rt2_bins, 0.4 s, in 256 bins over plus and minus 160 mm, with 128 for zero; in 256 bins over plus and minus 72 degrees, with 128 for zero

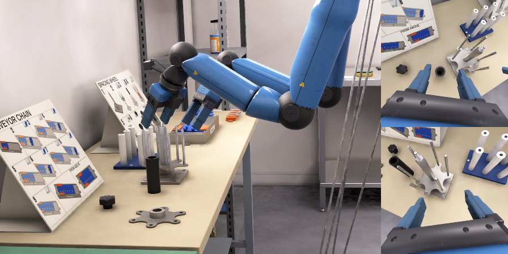R 535 -171 157, 51 29 -81, 50 -87 0, 88. L 589 64 211, 48 -34 -81, -58 -81 0, 59. Base. Camera 146 1691 517, 20 -96 -19, -98 -20 -5

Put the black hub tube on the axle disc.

0 128 128 128 128 128 128 17 128 131 97 128 128 129 95 128 128 128
